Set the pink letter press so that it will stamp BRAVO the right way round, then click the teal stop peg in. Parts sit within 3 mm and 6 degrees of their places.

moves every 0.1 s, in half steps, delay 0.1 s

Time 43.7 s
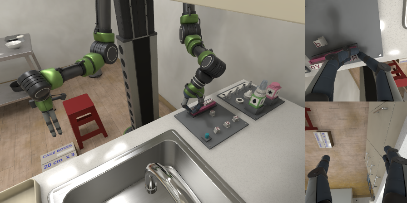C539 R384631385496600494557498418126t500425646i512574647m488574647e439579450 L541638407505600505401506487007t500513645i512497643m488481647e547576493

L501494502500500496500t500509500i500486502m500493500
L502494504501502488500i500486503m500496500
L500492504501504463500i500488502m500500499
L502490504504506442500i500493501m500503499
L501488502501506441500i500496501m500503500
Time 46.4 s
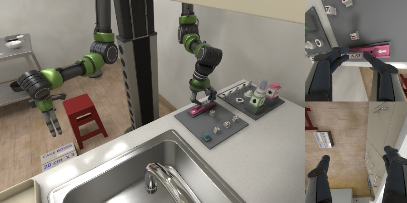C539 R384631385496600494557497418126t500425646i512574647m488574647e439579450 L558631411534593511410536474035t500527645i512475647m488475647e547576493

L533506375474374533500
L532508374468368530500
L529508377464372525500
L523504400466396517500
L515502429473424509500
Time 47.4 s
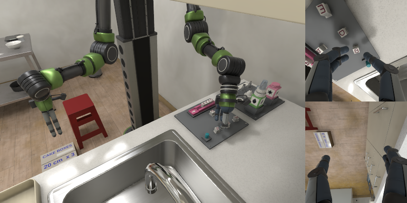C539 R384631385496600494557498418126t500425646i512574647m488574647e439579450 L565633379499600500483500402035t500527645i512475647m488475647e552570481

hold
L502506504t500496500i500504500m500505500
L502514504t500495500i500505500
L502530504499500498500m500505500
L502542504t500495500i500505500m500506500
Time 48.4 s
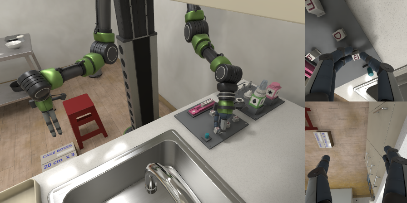C539 R384631385496600494557498418126t500425646i512574647m488574647e439579450 L565642379500600500483500402014t500516645i512485647m488486647e552569480

Lt500501500i500505500m500501499
Li500505500
Li500505500
Li500505500
Li500505500
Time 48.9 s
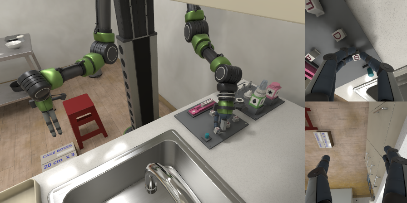C539 R384631385496600494557498418126t500425646i512574647m488574647e439579450 L565642379500600500483500402011t500518646i512492647m488486647e552569480

Lt500496499i500501499m500502499
Lt500493498i500502498m500505499
Lt500491497i500504498m500507498
Li500503498
L502490504i500503499m500509497
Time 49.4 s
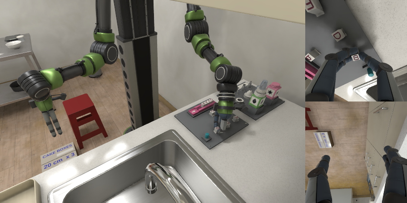C539 R384631385496600494557498418126t500425646i512574647m488574647e439579450 L565642379500600500483500402006t500514645i512497645m488486647e552569480

L502474504i500502499m500510497
L497454508500504500500
L491436514500512500500
L476438532503536501500
L456456559504570500500
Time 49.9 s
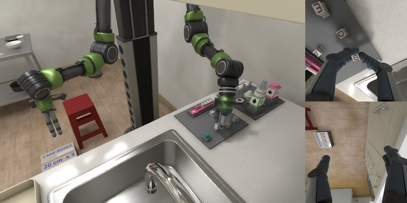C539 R384631385496600494557498418126t500425646i512574647m488574647e439579450 L564633380501600500476500403005t500514645i512498644m488486647e552571483

L436478582507602501500
L424492597509622500500
L418498603508632498500
L416500604508634498500
L426506592506620499500
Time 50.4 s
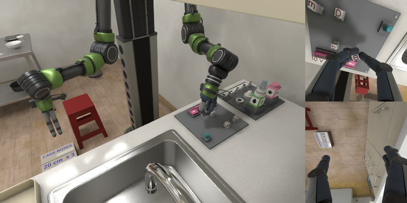C539 R384631385496600494557498418126t500425646i512574647m488574647e439579450 L550631398504600504415506448005t500514645i512498644m488486647e549575491

L443514572504592500500
L464526548504560500500
L481530525m500511496
L493526513
L498518505
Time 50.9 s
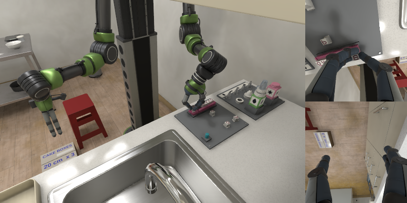C539 R384631385496600494557498418126t500425646i512574647m488574647e439579450 L542635407507600504401507488005t500514645i512498644m488486647e547576493

hold
hold
hold
hold
L502498504501500502500
L504500503
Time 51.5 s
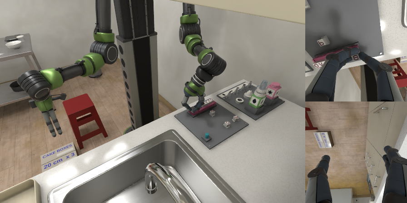C539 R384631385496600494557498418126t500425646i512574647m488574647e439579450 L542637407506600504401507488005t500514645i512498644m488486647e547576493

L504504503499502503500
L502508504
L502508504
L502508504500500500500
hold
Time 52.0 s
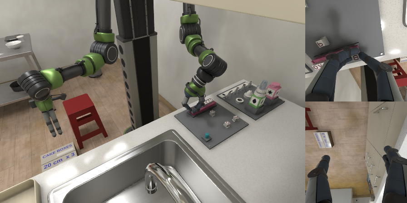C539 R384631385496600494557498418126t500425646i512574647m488574647e439579450 L542638407505600504401506489005t500514645i512498644m488486647e547576493

L501502502
hold
hold
L499500503500496500500t500498500m500506498
L499500503500492500500t500500499m500501500
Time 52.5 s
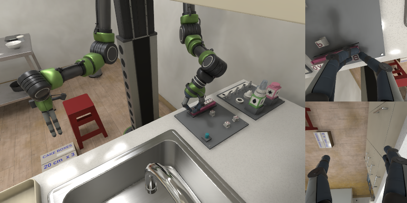C539 R384631385496600494557498418126t500425646i512574647m488574647e439579450 L542638407505600504401506489005t500514645i512498644m488486647e547576493

L499498503t500501500i500498500m500498500
Lt500502500i500497500m500497500
Lt500504500i500495500m500496500
L502496504t500508500i500487501m500493499
L502494504500502496500t500506500i500485502m500495499
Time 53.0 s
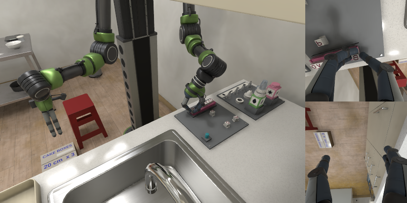C539 R384631385496600494557498418126t500425646i512574647m488574647e439579450 L542638407505600505401506486014t500519645i512493644m488481647e547576493

L499492503501504484500t500503500i500487502m500497499
L496492502501508459500i500492502
L496488500504508437500
L498488501501506441500t500500501i500497501
L506490504501504459500
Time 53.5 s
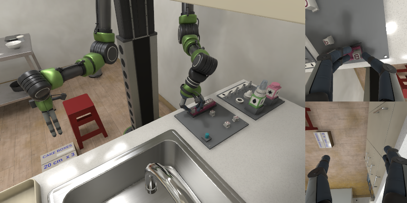C539 R384631385496600494557498418126t500425646i512574647m488574647e439579450 L542637407531595506406532490026t500522645i512480647m488479646e543575492

L523494515i500499500
L542498525
L556498534
L559500537
L550500531
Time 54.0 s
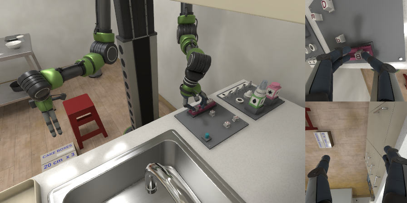C539 R385631385496600494557498418126t500425646i512574647m488574647e439579450 L550636411539592506409540491026t500522646i512479647m488479646e544577496

L534500523
L518498513
hold
L505498504
hold
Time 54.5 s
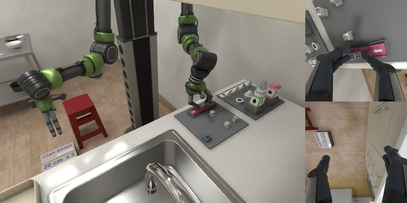C539 R384631385496600494557498418126t500425646i512574647m488574647e438579450 L554636414540592506409540491026t500522646i512479647m488479646e545578499

hold
hold
hold
L496494500t500504499i500495500m500496500
L492488497
L493472495498498501500t500504500
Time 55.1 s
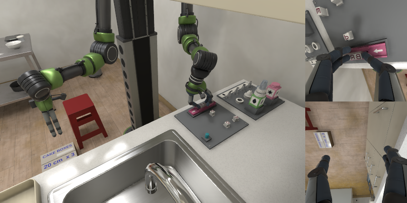C539 R384631385496600494557498418126t500425646i512574647m488574647e439579450 L554636414540592506409540491030t500524645i512477647m488477646e545578499

L496460488
L495464464496494509500
L494478436495488516500
L493490407491482522500
L491496386489480526500
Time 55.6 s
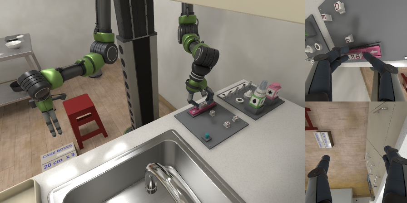C539 R384631385496600494557498418126t500425646i512574647m488574647e439579450 L553631407535594505407535486035t500527646i512474647m488475646e546575491

L488498376486478530500
L489498373484476531500
L488498376483476529500
L490498384482478527500
L492498410484484522500
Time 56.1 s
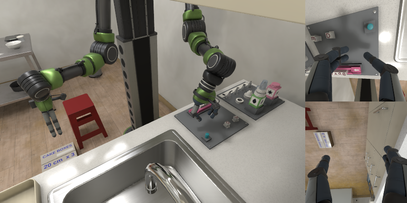C539 R384631385496600494557498418126t500425646i512574647m488574647e439579450 L550631382515599501406515469035t500527646i512474647m488475646e550563471

L495496437488488515500
L497498468
hold
hold
hold
